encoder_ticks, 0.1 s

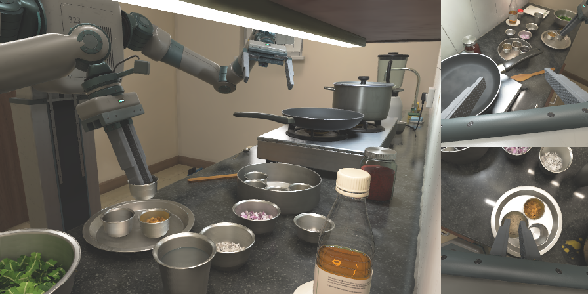R joints 51 53 -55 125 -122 90 46, 568 -263 82, 34 9 -94, 26 -97 0, 19. L joints 40 53 -19 114 -88 74 -9, 610 248 249, 38 -70 -61, -80 -58 16, 128. Torso joints 649. Camera 992 -674 300, -50 83 -26, 86 52 0
2631,2648,1424,3470,656,3077,2571,19,2501,2656,1831,3349,1042,2896,1948,128,649

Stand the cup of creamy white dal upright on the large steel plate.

2627,2647,1421,3466,651,3072,2569,23,2501,2656,1832,3349,1042,2895,1948,128,649
